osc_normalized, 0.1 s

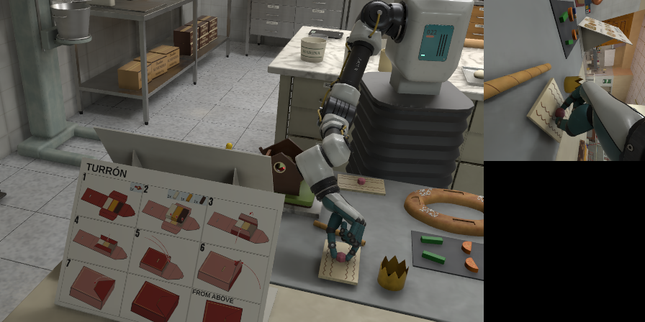R 643 -328 30, 60 -16 -79, 27 96 0, 7, tips 15 29 124, 16 60 125, 6 44 66, -10 40 58, -21 40 53. Base. Camera 1551 -581 730, -89 1 -46, -2 100 5

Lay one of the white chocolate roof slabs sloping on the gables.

[-0.028, -0.004, 0.086, -0.033, 0.008, 0.014, 1.00, 0.000, 0.000, 0.000, -0.001, -0.006, 0.000, 0.000, 0.000, 0.000, 0.000, 0.005, -0.006, 0.000, 0.000, 0.000, 0.000, 0.000, 0.000]
